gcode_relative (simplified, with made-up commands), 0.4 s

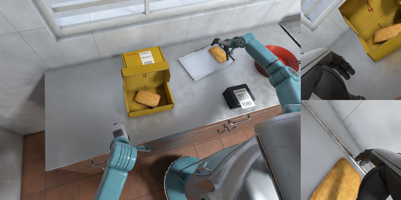R 590 -561 931, -1 -10 -99, 100 -9 0, 96, tips 15 -28 114, 22 122 113, 4 123 115. L 434 272 1086, 0 0 -100, -98 21 0, 50, tips 15 -15 125, 21 -79 125, 5 -79 126. Base. Camera 238 288 1777, 35 -27 -89, -59 -81 1

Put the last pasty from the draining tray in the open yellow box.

T1 G91 G1 X-0.2 Y-0.6 Z-19.4
T1 M100 (thumb) 0.1 1.5 0.5
T1 M100 (middle) 0.0 -1.7 1.1
T2 G91 G1 X0.0 Y0.0 Z0.0 A0.0 B0.0 C0.0 S49.9
